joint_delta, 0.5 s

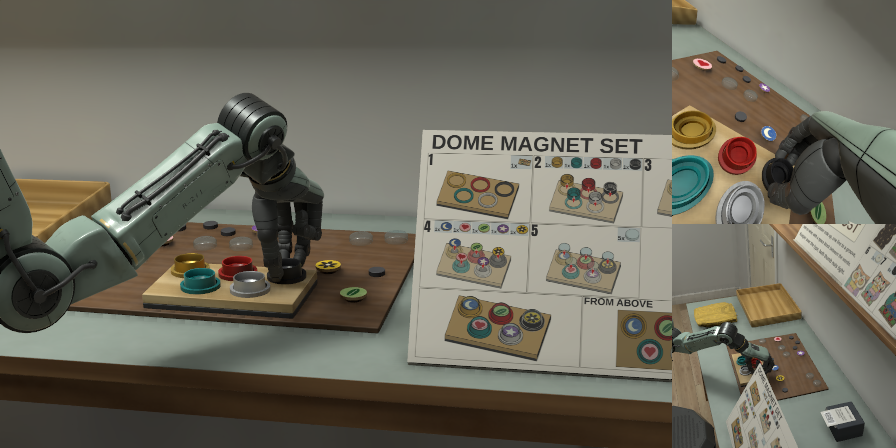R joints 39 10 109 21 -87 -30, 534 -258 55, 0 0 -100, 100 -7 0, 36, tips 19 28 148, 31 82 150, 8 84 149, -13 51 68. Torso joints 632. Base. Camera -882 -771 622, 90 28 -32, 28 -96 -3

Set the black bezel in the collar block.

R501501497500502499501t500499501i500501500m500501500r500499500 B500500500
